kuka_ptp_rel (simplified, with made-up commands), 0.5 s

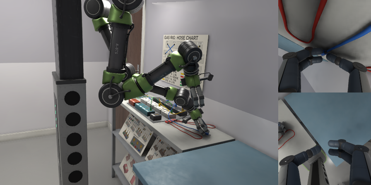R joints 27 -14 141 29 -110 100, 356 -342 1063, 12 -31 -94, -48 -85 21, 16, tips 0 -17 130, 12 16 131, -12 16 130. L joints -41 20 58 -27 -41 -69, 552 -212 858, 20 -68 -71, 79 54 -30, 7, tips 0 12 129, 12 -13 131, -12 -12 131. Torso joints 744. Base. Camera -235 -1015 1334, 41 88 -24, 91 -42 3

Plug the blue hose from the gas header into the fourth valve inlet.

R: PTP_REL {A1 -0.05, A2 0.08, A3 -0.07, A4 -0.02, A5 -0.01, A6 0.05}
R: GRIP(15.7)
L: PTP_REL {A1 0.02, A2 0.03, A3 -0.20, A4 -0.04, A5 0.15, A6 0.08}
L: GRIP(0.0)
L: SET_thumb({thumb_x 0.0, thumb_y -4.3, thumb_z -1.2})
L: SET_index({index_x 0.0, index_y 1.7, index_z -1.3})
L: SET_middle({middle_x 0.0, middle_y 4.3, middle_z -0.8})
